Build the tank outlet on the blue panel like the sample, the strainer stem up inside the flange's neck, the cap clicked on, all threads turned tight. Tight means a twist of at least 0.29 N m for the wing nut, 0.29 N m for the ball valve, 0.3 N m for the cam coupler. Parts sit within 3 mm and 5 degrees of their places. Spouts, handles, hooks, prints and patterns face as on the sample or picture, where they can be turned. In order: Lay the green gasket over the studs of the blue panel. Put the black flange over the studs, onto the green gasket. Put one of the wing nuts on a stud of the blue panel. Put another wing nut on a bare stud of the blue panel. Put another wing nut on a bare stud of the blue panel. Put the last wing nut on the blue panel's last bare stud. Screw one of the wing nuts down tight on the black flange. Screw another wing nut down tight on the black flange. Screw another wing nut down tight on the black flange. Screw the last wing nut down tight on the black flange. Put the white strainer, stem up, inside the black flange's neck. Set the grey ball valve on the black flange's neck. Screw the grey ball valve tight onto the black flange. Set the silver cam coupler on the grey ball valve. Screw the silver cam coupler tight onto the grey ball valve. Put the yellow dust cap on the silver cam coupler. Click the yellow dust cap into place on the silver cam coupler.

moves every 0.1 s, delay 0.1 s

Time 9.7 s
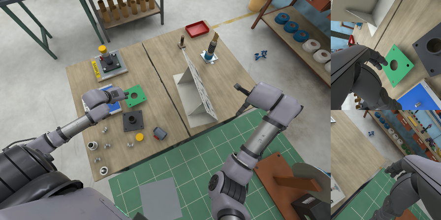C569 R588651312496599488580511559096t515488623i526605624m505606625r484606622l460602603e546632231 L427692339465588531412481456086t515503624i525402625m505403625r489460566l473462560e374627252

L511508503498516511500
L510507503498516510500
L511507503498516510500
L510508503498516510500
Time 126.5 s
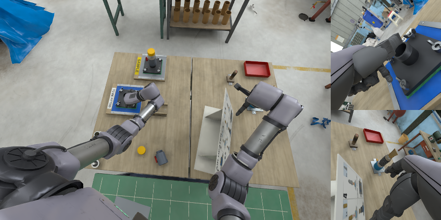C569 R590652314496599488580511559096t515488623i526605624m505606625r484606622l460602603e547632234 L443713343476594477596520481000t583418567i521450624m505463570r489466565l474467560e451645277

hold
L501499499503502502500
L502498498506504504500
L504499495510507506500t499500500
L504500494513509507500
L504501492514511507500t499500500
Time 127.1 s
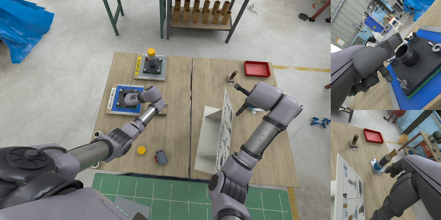C569 R590652314496599488580511559096t515488623i526605624m505606625r484606622l460602603e547632234 L444712342471595486594526478000t583418567i521450624m505463570r489466565l474467560e451647273

L503501492514511507500t498499500
L502500493512510506500
L502500496509508504500
L501500498t499500500
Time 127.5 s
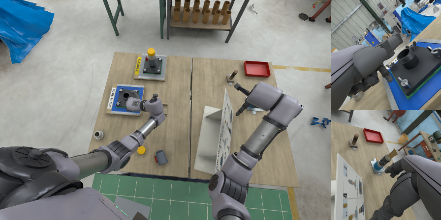C569 R590652314496599487580511559096t515488623i526605624m505606625r484606622l460602603e547632234 L445712340461592508587539470000t581418567i521450624m505463570r489466565l474467560e450650261

L500501499502501500500t502501500
L500500500501500500500
L500500500
hold
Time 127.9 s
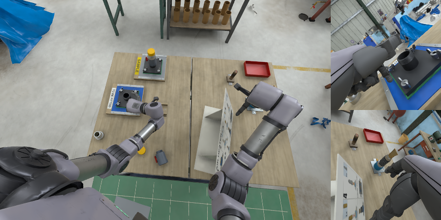C569 R590652314496599488580511559096t515488623i526605624m505606625r484606622l460602603e547632234 L445712340461591514585542469000t581418567i521450624m505463570r489466565l474467560e449651258

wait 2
L499500501
hold
L499500500
hold
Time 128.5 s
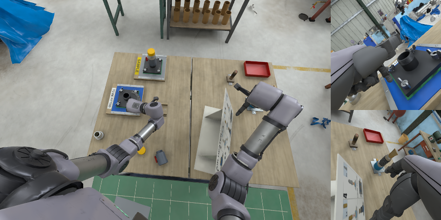C569 R590652314496599488580511559096t515488623i526605624m505606625r484606622l460602603e547632234 L445712340460591514585542469000t582418567i521450624m505463570r489466565l474467560e449651259

hold
hold
L500510499
L499520498
L498521500
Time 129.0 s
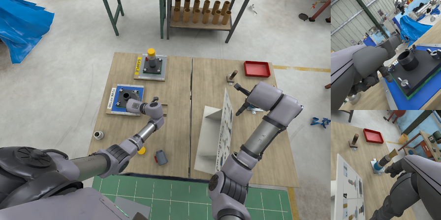C569 R590652314496599488580511559096t515488623i526605624m505606625r484606622l460602603e547632234 L445713340460591514585542469000t582418567i521450624m505463570r489466565l474467560e449651259

L496515504
L493507508
L491503510
L494500513
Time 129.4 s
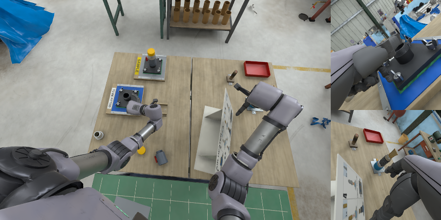C569 R590652314496599488580511559096t515488623i526605624m505606625r484606622l460602603e547632234 L443720341460591514585542469000t582418567i521450624m505463570r489466565l474467560e450650263

L497500514
L499499514
L500499512
hold
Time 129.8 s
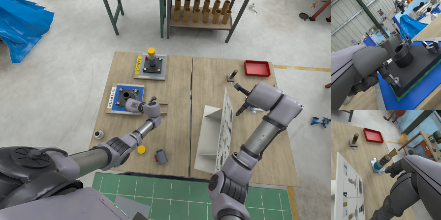C569 R590652314496599487580511559096t515488623i526605624m505606625r484606622l460602603e547632234 L441720344460591514585543469000t582418567i520456621m505463570r489466565l474467560e449649266

hold
L503499503
L506498497
L506494493
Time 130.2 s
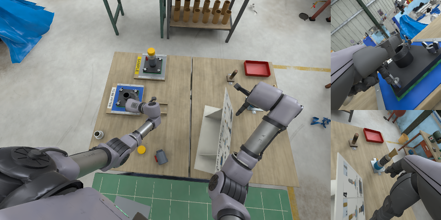C569 R590652314496599487580511559096t515488623i526605624m505606625r484606622l460602603e547632234 L442720343460591515585542469000t582418567i520454622m505463570r489466565l474467560e449650265

L504489492
L502485493
L501484496t499500500
L501489499
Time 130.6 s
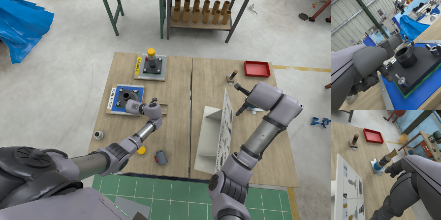C569 R590652314496599488580511559096t515488623i526605624m505606625r484606622l460602603e547632234 L443715340461591514585542469000t582418567i521450624m505463570r489466565l474467560e448651260

Lt498499500
Lt498499500
L501502501t499500500
L501507501t499500500
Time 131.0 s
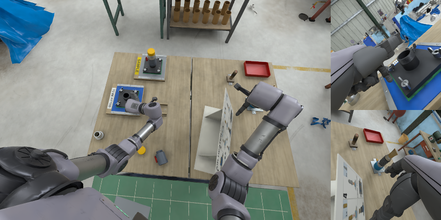C569 R590652314496599488580511559096t515488623i526605624m505606625r484606622l460602603e547632234 L443714340460591514585542469000t580417568i521450624m505463570r489466565l474467560e448651259

L500513501t502501500
L499515503t503501500
L498513505
L498508507t501500500
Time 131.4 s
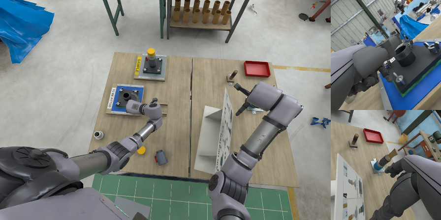C569 R590652314496599488580511559096t515488623i526605624m505606625r484606622l460602603e547632234 L443718341460591514585542469000t582418567i521450624m505463570r489466565l474467560e449650261

L497503506
L498500507
L500499508
L501499510
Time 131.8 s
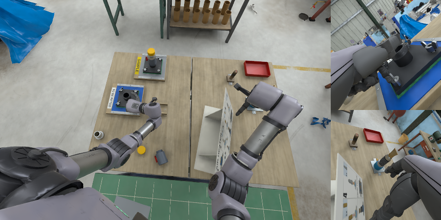C569 R590652314496599487580511559096t515488623i526605624m505606625r484606622l460602603e547632234 L442720343460591514585542469000t582418567i520453623m505463570r489466565l474467560e450650265

L502499513
L503499515
L505499517
L506499519
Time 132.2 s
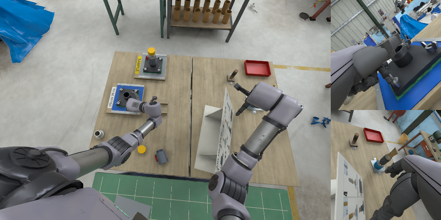C569 R590652314496599487580511559096t515488623i526605624m505606625r484606622l460602603e547632234 L442720344459590514585543470000t582418568i520455622m505463570r489466565l474467560e451649267

L506499520
L506498519
hold
hold
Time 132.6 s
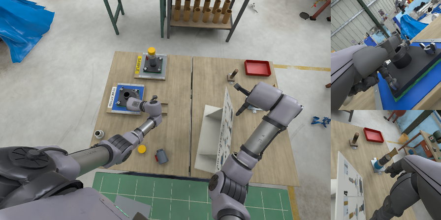C569 R590653314496599487580511558096t515488623i526605624m505606625r484606622l460602603e547632235 L442720345459590514585543470000t582418568i520454622m505463570r489466565l474467560e452648269

L506498517500507499500
L506498516500512499500
L507498517500514499500
L509498519500513499500
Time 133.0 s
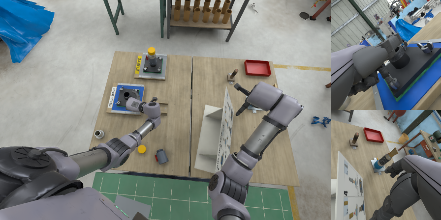C569 R590653314495599487580511558096t515488623i526605624m505606625r484606622l460602603e547632235 L442720345461590517582543462000t582418567i520454622m505463570r489466565l474467560e449649265

L509498519501510499500
L510498519501505498500
hold
hold
